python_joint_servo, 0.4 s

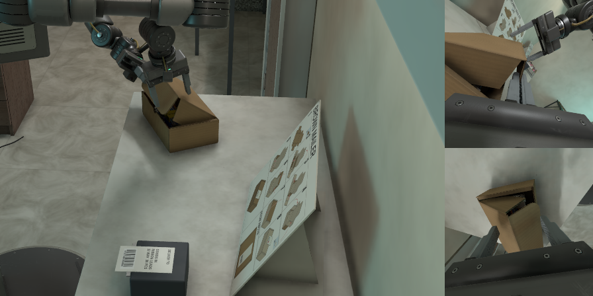R joints 87 21 -110 120 -66 -27 94, 452 -109 150, 23 14 -96, -97 1 -23, 81. L joints 52 36 -111 88 21 39 -89, 432 45 128, -1 -100 0, -79 0 62, 2. Torso joints 824. Base. Camera -102 -1604 1010, 36 76 -54, 91 -41 3
right.servo_j([1.521, 0.366, -1.921, 2.087, -1.144, -0.469, 1.647])
right.gripper.move(0.081)
left.servo_j([0.910, 0.637, -1.934, 1.528, 0.365, 0.681, -1.554])
left.gripper.move(0.002)
torso.move(0.824)
base.move(0.000, 0.000, 0.000)

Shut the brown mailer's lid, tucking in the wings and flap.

right.servo_j([1.504, 0.189, -1.907, 1.982, -1.167, -0.461, 1.729])
right.gripper.move(0.068)
left.servo_j([0.908, 0.635, -1.932, 1.527, 0.366, 0.681, -1.552])
left.gripper.move(0.000)
